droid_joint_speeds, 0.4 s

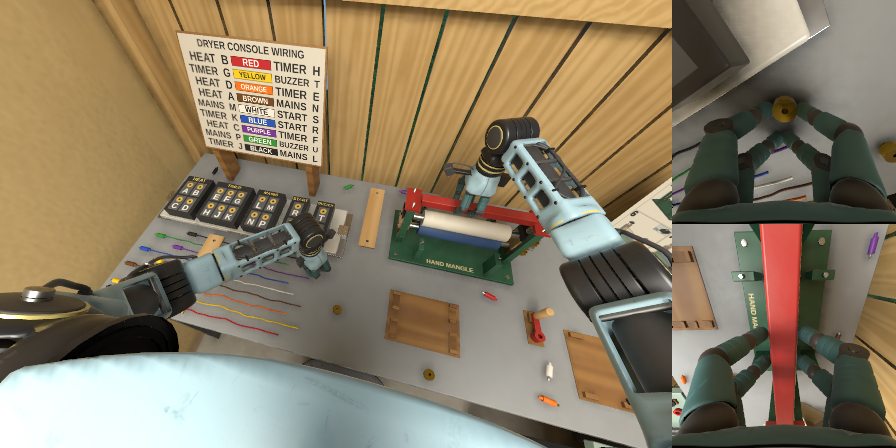R joints 61 19 -52 51 51 -92 22, 604 -217 1011, 0 -1 -100, 100 0 0, 30, tips 19 -24 131, 19 23 131, -19 23 131, -19 -23 131. L joints 22 28 -54 84 35 -78 102, 410 159 816, 0 0 -100, -50 -87 0, 20, tips 18 19 131, 19 -18 131, -19 -6 131, -19 5 132. Torso joints 861. Base. Camera 120 17 1549, 53 13 -84, 24 -97 0

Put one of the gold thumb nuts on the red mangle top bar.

[0.00, 0.04, 0.01, 0.11, 0.01, -0.06, 0.04, 0.62, 0.000, -0.005, 0.000, 0.000, 0.006, 0.000, 0.000, 0.006, 0.000, 0.000, -0.005, 0.000, 0.00, 0.02, 0.01, 0.05, 0.01, -0.04, 0.02, 0.95, 0.000, 0.000, 0.000, 0.000, 0.000, 0.000, 0.000, 0.000, 0.000, 0.000, 0.000, 0.000, 0.000, 0.000, 0.000, 0.000]
